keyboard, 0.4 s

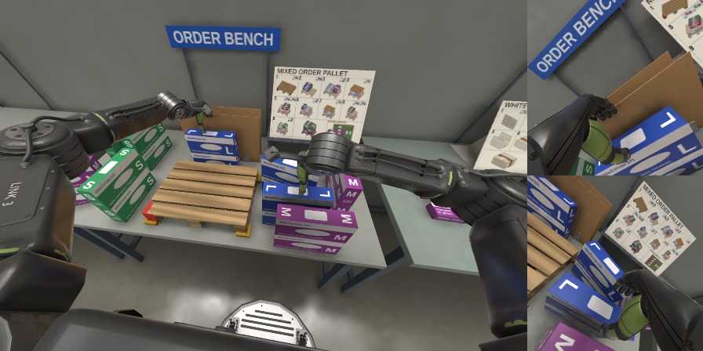R 114 400 348, 1 100 0, 13 0 99, 67, tips 15 5 124, 21 88 125, 4 88 125, -12 89 122, -27 91 109. L -240 393 672, 5 94 33, -14 34 -93, 68, tips 15 -5 124, 21 -88 125, 4 -88 125, -12 -89 122, -27 -91 109. Base. Camera 653, 0 73 68, 100 0 0

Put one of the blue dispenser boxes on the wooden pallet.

R> x1 L> f56 x10 thumb 0 -5 0 index 0 6 0 middle 0 5 0 ring 0 5 0 little 0 6 0
